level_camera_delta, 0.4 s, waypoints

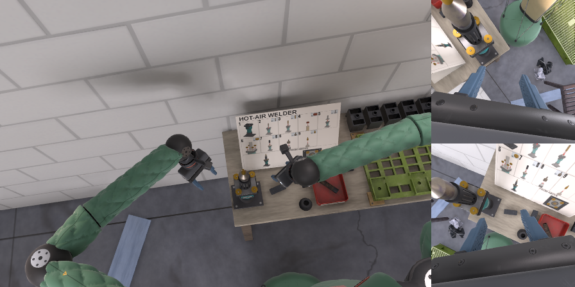R 91 1300 409, -29 91 31, 74 0 67, 63. L -180 1299 386, 33 91 -26, -65 1 -76, 63. Camera 1621, -11 92 37, 99 11 0

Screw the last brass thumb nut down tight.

R544457528499480499517 L457457470499486501516
